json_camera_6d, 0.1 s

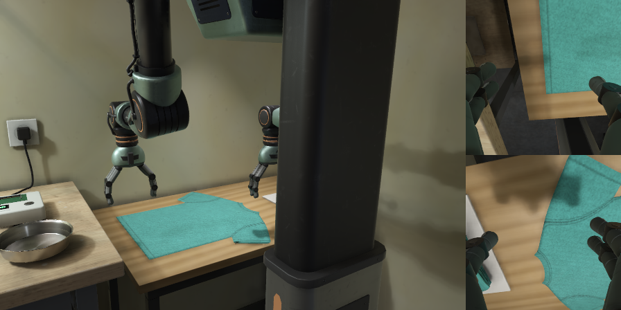R 121 110 1176, -1 97 23, -91 9 -42, 103, tips 0 -61 146, 12 59 147, -12 59 147. L -291 114 1059, 1 97 25, 91 -12 41, 104, tips 0 62 146, 12 -60 147, -12 -60 147. Base. Camera 520, 1 -97 -24
{"right": {"position": [0.121, 0.110, 1.176], "rotation": [0.425, 0.211, -0.880, -0.905, 0.090, -0.416], "gripper": 0.103, "thumb": [0.000, -0.061, 0.146], "index": [0.012, 0.059, 0.147], "middle": [-0.012, 0.059, 0.147]}, "left": {"position": [-0.291, 0.114, 1.059], "rotation": [-0.421, -0.223, 0.879, 0.907, -0.116, 0.405], "gripper": 0.104, "thumb": [0.000, 0.062, 0.146], "index": [0.012, -0.060, 0.147], "middle": [-0.012, -0.060, 0.147]}, "base": [0.000, 0.000, 0.000]}

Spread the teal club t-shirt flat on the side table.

{"right": {"position": [0.119, 0.111, 1.170], "rotation": [0.328, 0.213, -0.920, -0.944, 0.056, -0.324], "gripper": 0.088, "thumb": [0.000, -0.055, 0.146], "index": [0.012, 0.048, 0.147], "middle": [-0.012, 0.048, 0.147]}, "left": {"position": [-0.286, 0.115, 1.055], "rotation": [-0.324, -0.242, 0.915, 0.946, -0.113, 0.305], "gripper": 0.089, "thumb": [0.000, 0.056, 0.146], "index": [0.012, -0.049, 0.147], "middle": [-0.012, -0.049, 0.147]}, "base": [0.000, 0.000, 0.000]}
